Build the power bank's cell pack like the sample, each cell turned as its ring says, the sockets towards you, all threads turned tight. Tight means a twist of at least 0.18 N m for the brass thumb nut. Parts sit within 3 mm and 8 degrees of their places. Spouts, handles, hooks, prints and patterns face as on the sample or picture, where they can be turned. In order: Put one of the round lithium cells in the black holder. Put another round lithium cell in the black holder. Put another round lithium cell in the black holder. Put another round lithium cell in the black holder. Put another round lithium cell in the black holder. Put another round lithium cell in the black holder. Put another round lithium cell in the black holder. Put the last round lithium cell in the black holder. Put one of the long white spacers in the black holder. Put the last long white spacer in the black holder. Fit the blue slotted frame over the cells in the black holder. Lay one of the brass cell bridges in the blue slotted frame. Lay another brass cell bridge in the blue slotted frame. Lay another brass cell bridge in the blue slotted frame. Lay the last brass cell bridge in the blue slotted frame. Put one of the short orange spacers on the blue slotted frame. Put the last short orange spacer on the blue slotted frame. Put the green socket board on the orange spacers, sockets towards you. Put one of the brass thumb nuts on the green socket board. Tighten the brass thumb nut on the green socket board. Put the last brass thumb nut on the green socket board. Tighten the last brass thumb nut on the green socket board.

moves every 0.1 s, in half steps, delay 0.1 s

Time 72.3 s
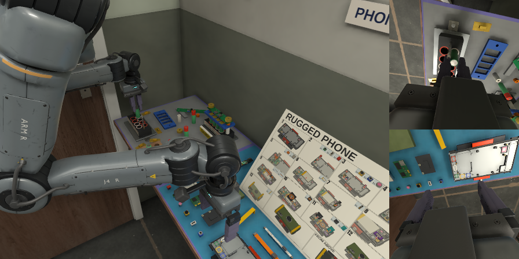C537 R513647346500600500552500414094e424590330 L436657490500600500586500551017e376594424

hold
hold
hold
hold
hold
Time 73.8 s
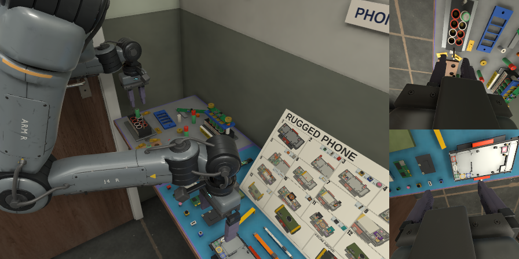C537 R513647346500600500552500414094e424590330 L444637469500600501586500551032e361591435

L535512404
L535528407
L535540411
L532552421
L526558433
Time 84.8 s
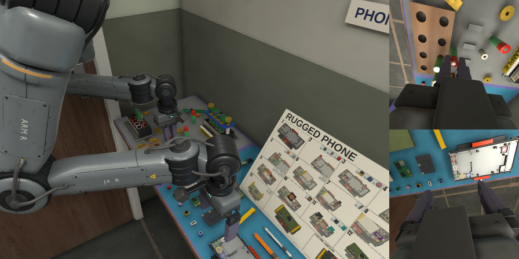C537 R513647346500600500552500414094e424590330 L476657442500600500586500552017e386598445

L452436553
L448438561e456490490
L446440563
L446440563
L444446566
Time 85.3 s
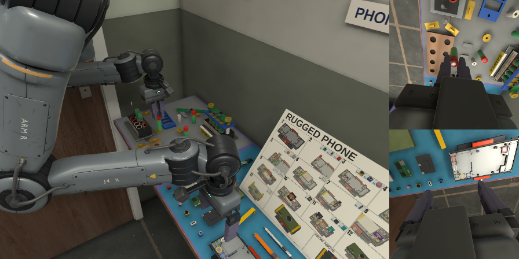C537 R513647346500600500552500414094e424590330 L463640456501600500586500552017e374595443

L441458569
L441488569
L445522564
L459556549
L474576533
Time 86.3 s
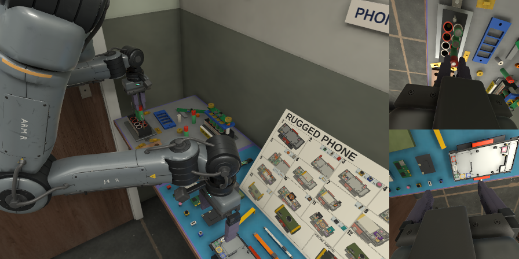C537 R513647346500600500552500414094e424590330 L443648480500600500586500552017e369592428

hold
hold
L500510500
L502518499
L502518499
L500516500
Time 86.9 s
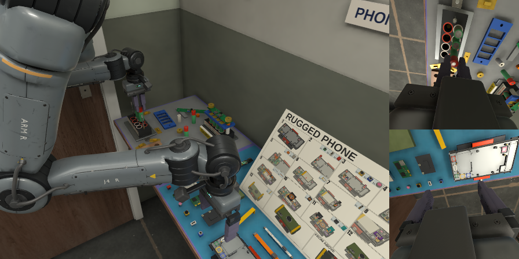C537 R513647346500600500552500414094e424590330 L443650480500600500586500552017e369592428

L500514500
L500512500
hold
hold
hold
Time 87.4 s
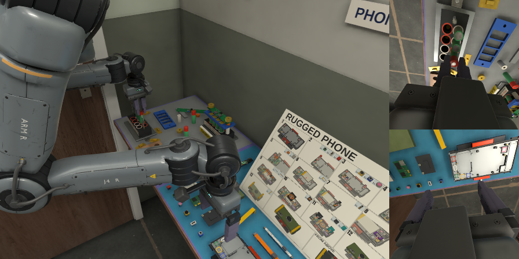C537 R513647346500600500552500414094e424590330 L443653480500600500586500552017e370593427

L500510500
L500520500
L500520500
L500518500500500500510
L500510500500500500507
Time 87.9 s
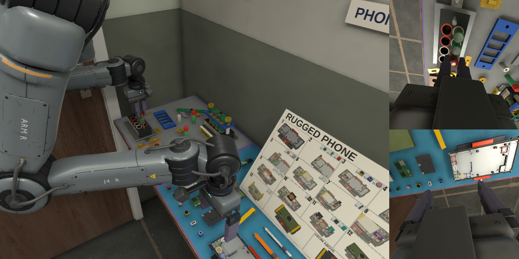C537 R513647346500600500552500414094e424590330 L443657480500600500586500552017e371593426

hold
hold
hold
hold
hold
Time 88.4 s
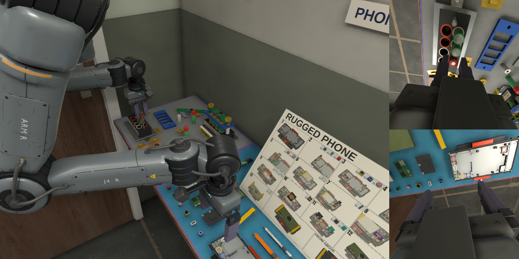C537 R513647346500600500552500414094e424590330 L443658480500600500586500552024e371593426

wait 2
L500484500
L503466498500500500506
L515448482
L531440464500500500508
L552456449
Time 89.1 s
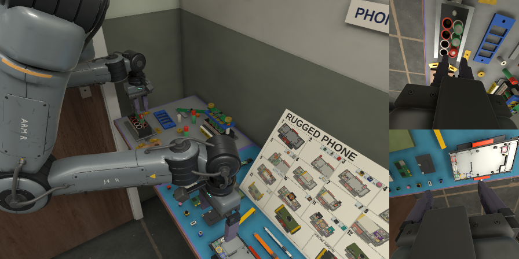C537 R513647346500600500552500414094e424590330 L445649477500600500586500552028e369593429

L569480439
L582504442
L590518454
L596524469
L598526480
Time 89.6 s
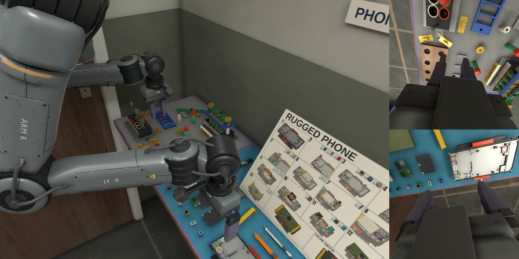C537 R513647346500600500552500414094e424590330 L466648463500600500586500552032e376596444

L595524492
L587520502
L566516507
L543510506
L520506503
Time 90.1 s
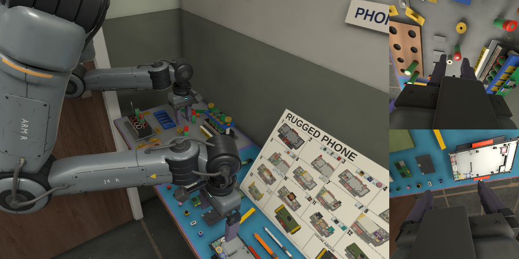C537 R514647346500600500552500414094e424590330 L489654462500600500586500552032e399598446

hold
hold
hold
L500514500
L500530500
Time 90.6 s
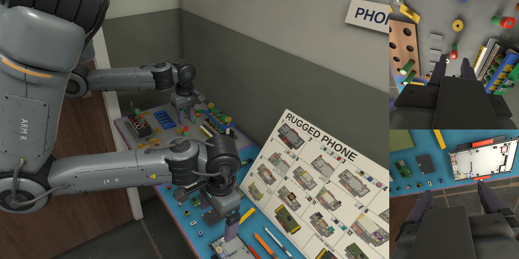C537 R513647346500600500552500414094e424590330 L490654463500600500586500552032e402598446

L500534500
L500530500
L500518500
hold
hold
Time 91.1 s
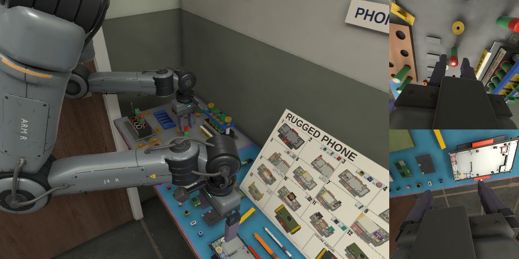C537 R513647346500600500552500414094e424590330 L490661463500600500586500552032e402598444

L500500500500500500481
hold
hold
hold
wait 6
L496484501
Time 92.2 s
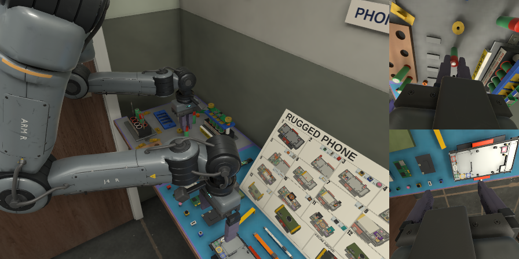C537 R513647346500600500552500414094e424590330 L490661463500600500586500552017e402598444

L483468504
L455464512
L426466520
L408466526
L405468528e419492479
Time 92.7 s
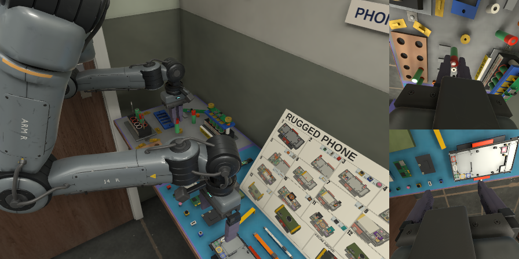C537 R513647346500600500552500414094e424590330 L478653466500600500586500552017e393598445

L405470528
L404470526
L405476525
L414486524
L444506515
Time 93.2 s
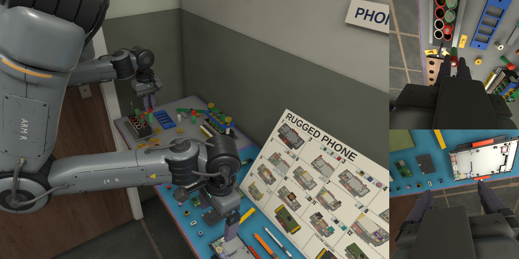C537 R513647346500600500552500414094e424590330 L451645473500600500586500552017e371594436

L476522507
L492516503
L498506501
hold
hold
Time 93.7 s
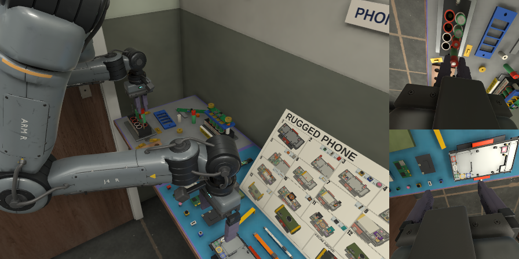C537 R513647346500600500552500414094e424590330 L446648475500600500586500552017e367592430

hold
hold
L500508500
L502518499
L502518499
L500516500
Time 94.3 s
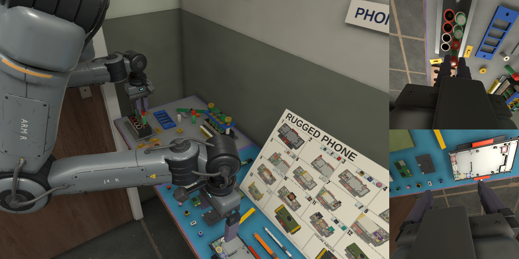C537 R513647346500600500552500414094e424590330 L446651475500600500586500552017e368592430

L500514500
L500512500
hold
hold
hold
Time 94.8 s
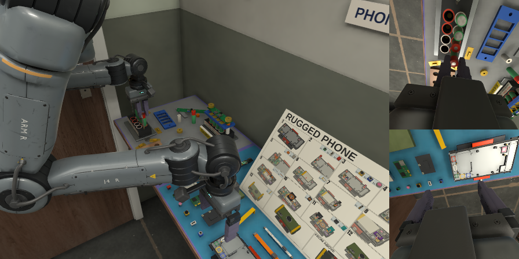C537 R513647346500600500552500414094e424590330 L446653475500600500586500552017e368592429

L500510500
L499520498
L500522500
L500518500500500500510
L500508500500500500507
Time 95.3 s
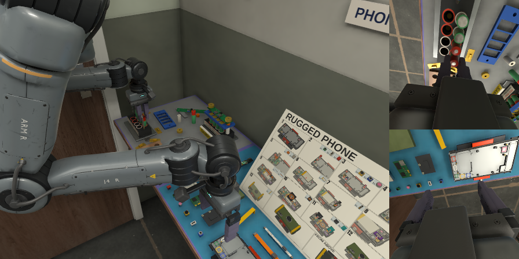C537 R513647346500600500552500414094e424590330 L446657475500600500586500552017e369593429

L500502500
hold
hold
hold
hold
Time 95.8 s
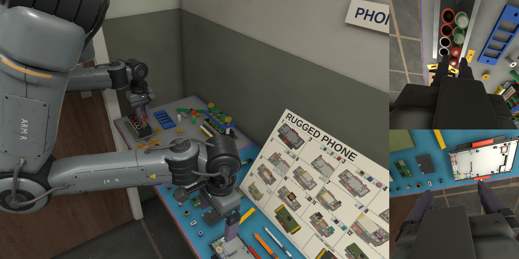C537 R513647346500600500552500414094e424590330 L446658475500600500586500552024e369593428

hold
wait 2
L500486500
L500468500
L503448500
L511436505500500500508
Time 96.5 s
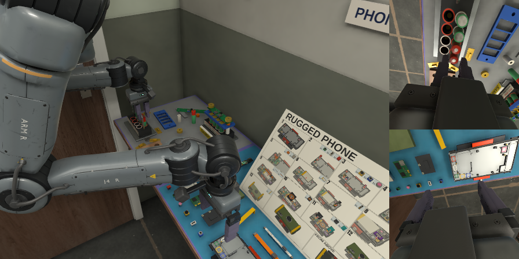C537 R513647346500600500552500414094e424590330 L446655475500600500586500552024e368592429

L542456514
L572484522
L587504526
L588514528
L588516528
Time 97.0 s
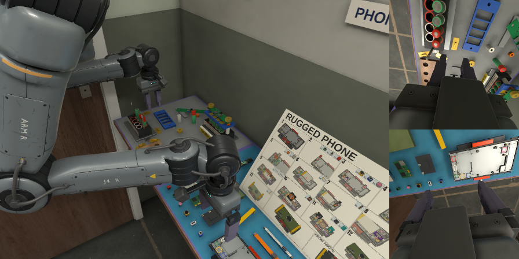C537 R513647346500600500552500414094e424590330 L460646479500600500586500552032e379596439

L588516528
L588516528
L587516529
L583516527
L574514521
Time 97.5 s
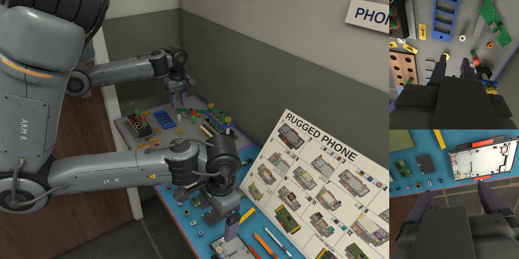C537 R513647346500600500552500414094e424590330 L484651487500600500585501552032e403598449

L553510516
L535506512
L516504506
hold
hold
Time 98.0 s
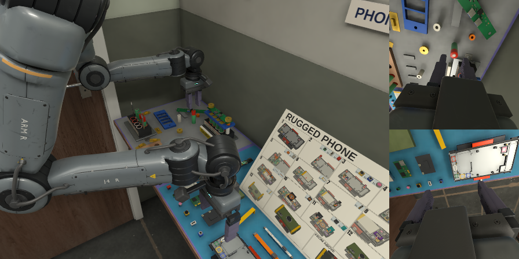C537 R513647346500600500552500414094e424590330 L498653492500600500586500552032e416595453

hold
hold
L500516503
L500530503
L500534500
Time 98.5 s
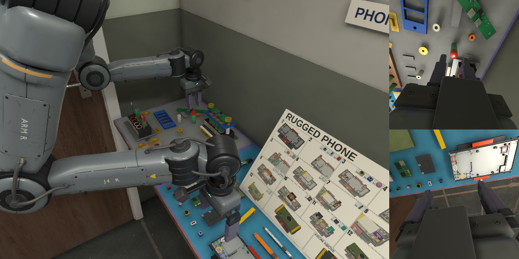C537 R513647346500600500552500414094e424590330 L497655492500600500586500552032e416595453

L500530500
L500518500
hold
hold
L500498500500500500481
hold
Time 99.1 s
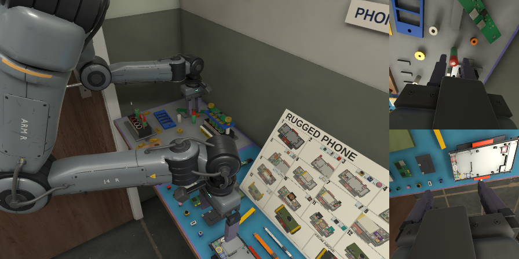C537 R513647346500600500552500414094e424590330 L497661492500600500586500552032e417595452

L500500500
hold
hold
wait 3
L497484500
L489468498
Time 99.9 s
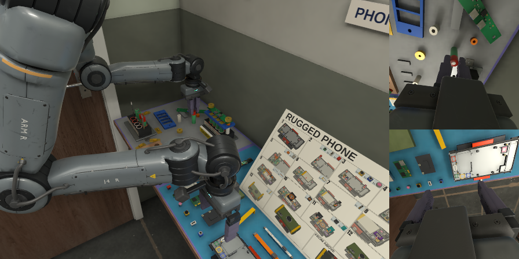C537 R513647346500600500552500414094e424590330 L497661492500600500586500552017e417595452

L464454498
L439446497
L416452496
L405460494
L402468493e420506466
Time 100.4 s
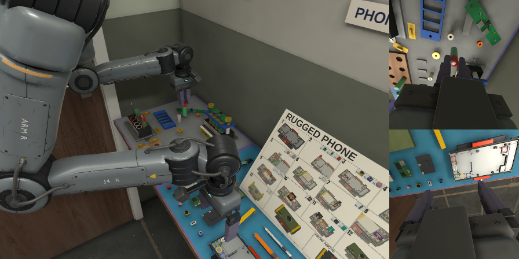C537 R513647346500600500552500414094e424590330 L485649491500600500586500552017e404598450

L401472494
L399474493
L401474494
L399474496
L399476493
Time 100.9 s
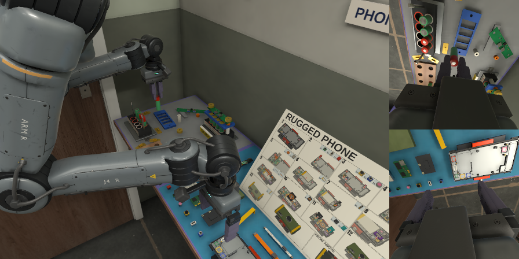C537 R513647346500600500552500414094e424590330 L457640489500600500586500552017e383597439

L399478493
L405486494
L438520495
L473556500
L494560502
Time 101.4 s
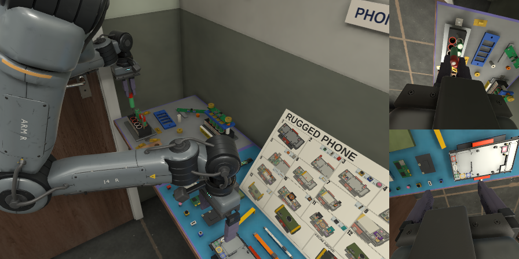C537 R513647346500600500552500414094e424590330 L432638487500600500586500552017e370592423

L500542500
L500522500
hold
hold
hold
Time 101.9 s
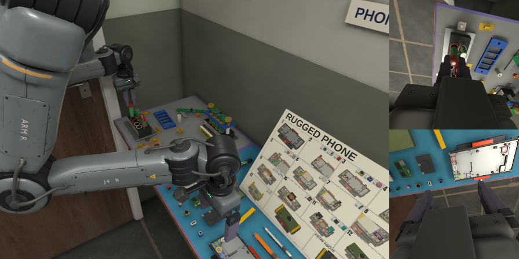C537 R513647346500600500552500414094e424590330 L431648488500600500586500552017e371591420

L502508499
L502516499
L502518499
L500516500
L500514500
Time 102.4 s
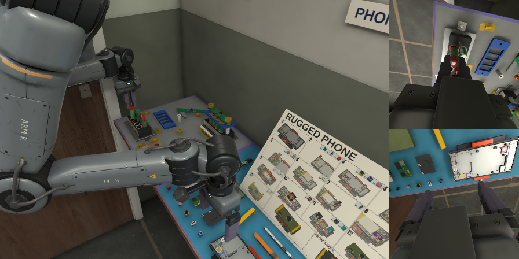C537 R513647346500600500552500414094e424590330 L431651487500600500586500552017e372591420

L500512500
hold
hold
L500500500
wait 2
L500504500
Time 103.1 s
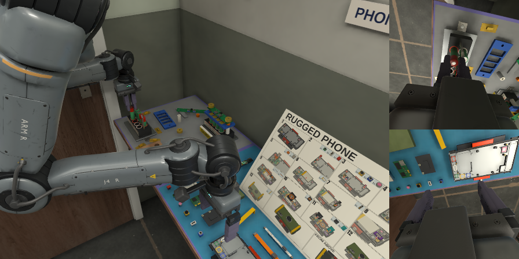C537 R513647346500600500552500414094e424590330 L431653487500600500586500552017e372591419

L500510500
L500512500
L500512500500500500510
L500506500500500500507
hold
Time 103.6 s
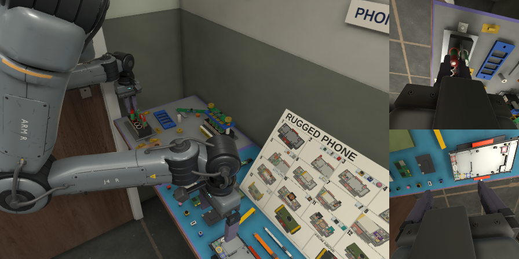C537 R513647346500600500552500414094e424590330 L431656487500600500586500552017e373592419

L500500500
hold
hold
hold
hold
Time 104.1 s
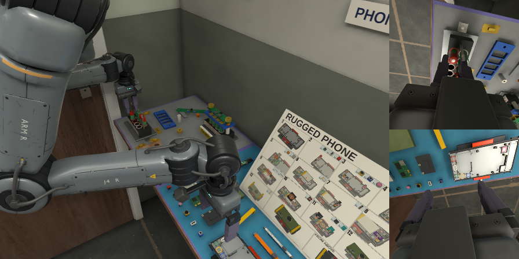C537 R513647346500600500552500414094e424590330 L431656487500600500586500552024e373592419

hold
hold
hold
hold
hold
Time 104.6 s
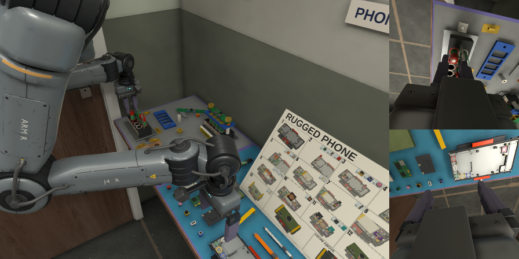C537 R513647346500600500552500414094e424590330 L431656487500600500586500552024e373592419

hold
hold
hold
hold
hold
L503484498
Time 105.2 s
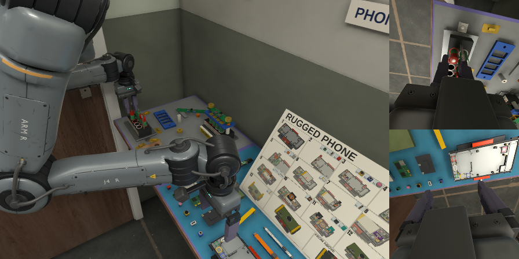C537 R513647346500600500552500414094e424590330 L431656487500600500586500552024e373592419

L509468489500500500504
L525458470
L540452450500500500508
L549450438
L555450432
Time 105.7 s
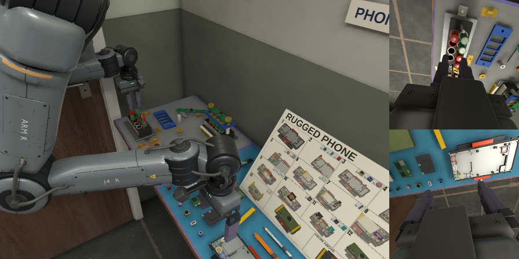C537 R513647346500600500552500414094e424590330 L438645479500600500586500552030e366591425

L560454428e496506557
L566464427e518512553
L570480426e536516551
L574494428e552520542
L579504432e567522529
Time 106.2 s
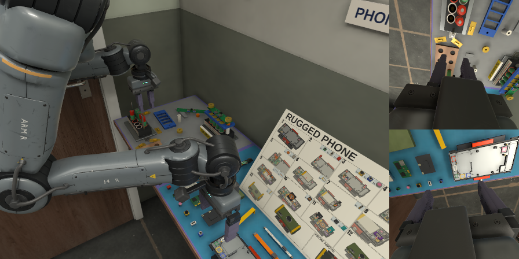C537 R513647346500600500552500414094e424590330 L455636459500600501586500552032e366593442

L584510436e576520517
L587512439e582516508
L586514442
L588520448
L589528452
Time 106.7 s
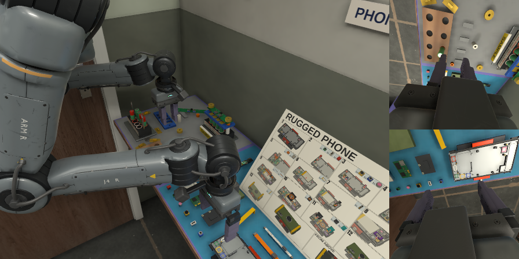C537 R513647346500600500552500414094e424590330 L479639442500600500586500552032e387598448

L588534455
L586538459
L582538464
L576536469
L557528477
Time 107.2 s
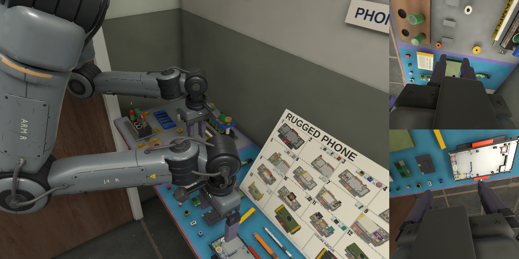C537 R513647346500600500552500414094e424590330 L502650430499600500586500552032e411597443

L536518485
L517510493
hold
hold
hold
B500499500
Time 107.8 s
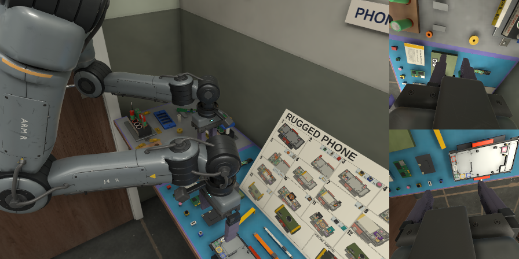C537 R513647346500600500552500414094e424590330 L509653428500600500586500552032e420595440

B504491500
B509477500
B514464500
B517456500
B518456500
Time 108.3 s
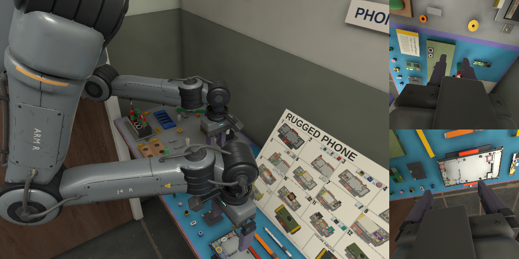C537 R523647339500600500552500414094e432590324 L519653420500600500586500552032e428595434

B515464500
B509477500
hold
hold
hold
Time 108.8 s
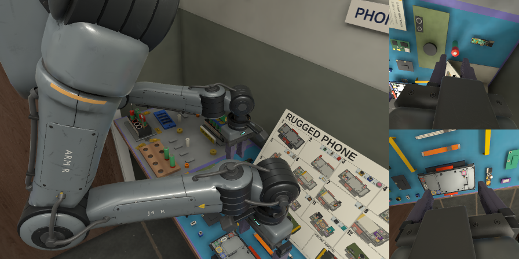C537 R535647329500600500552500414094e446590314 L531653411500600500586500552032e442595423

hold
hold
hold
hold
hold
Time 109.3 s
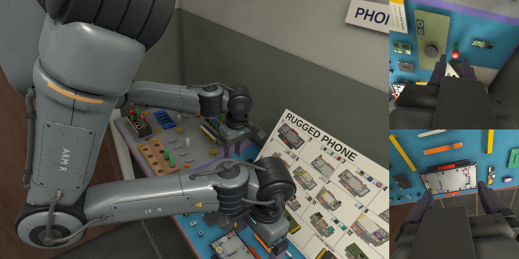C537 R535647330500600500552500414094e446590314 L531653411500600500586500552032e441595424

L504516502
L505532504
L504534502
L501532502
L500520500
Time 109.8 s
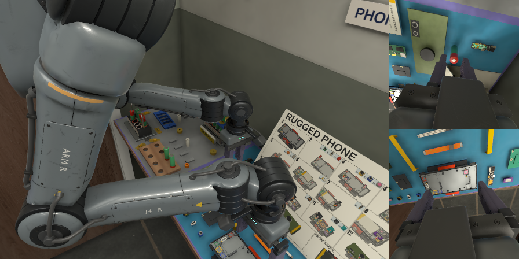C537 R535647330500600500552500414094e446590314 L532659412500600500586500552032e442594423

hold
L500500500
L500500500500500500481
hold
hold
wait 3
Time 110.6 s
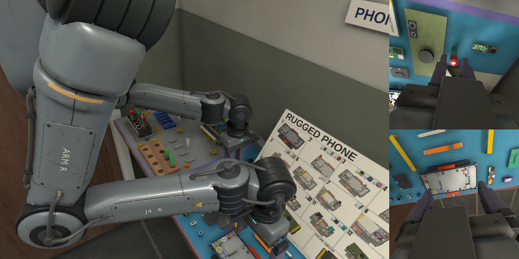C537 R535647330500600500552500414094e446590314 L532661412500600500586500552023e443594423

hold
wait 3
L500484500
L500468500
L500462500
L498466501
